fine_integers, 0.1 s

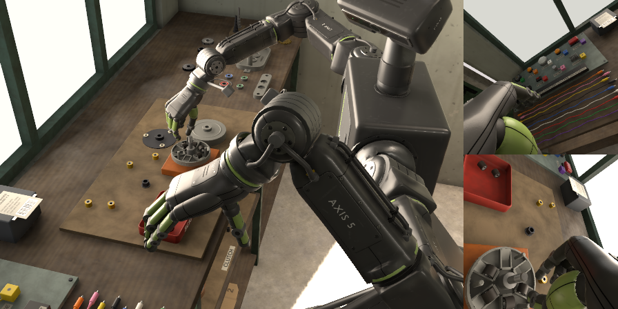R 507 -293 113, 6 -12 -99, 69 72 -4, 8, tips 15 31 124, 16 64 126, 7 43 74, -10 40 66, -22 39 60. L 326 440 457, 0 0 -100, -100 0 0, 96, tips 15 12 123, 21 -106 124, 4 -106 125, -13 -107 122, -28 -104 102. Base. Camera 227 951 976, 9 -80 -59, -99 -12 1
50704,-29339,11303,11255,28216,-1344,776,1500,3061,12431,1555,6367,12565,662,4308,7375,-964,4012,6607,-2169,3934,5954,32612,43998,45715,22197,-22211,-4,9600,1503,1197,12309,2112,-10565,12424,396,-10618,12530,-1256,-10691,12154,-2815,-10438,10221,0,0,0

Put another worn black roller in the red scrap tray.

50798,-29615,10523,12691,27521,-1486,815,1489,3067,12434,1545,6352,12560,658,4313,7390,-966,4004,6606,-2150,3923,5903,32642,44025,45705,22193,-22203,6,9600,1503,1197,12309,2112,-10565,12424,396,-10618,12530,-1257,-10691,12154,-2815,-10438,10221,-4,-19,-2
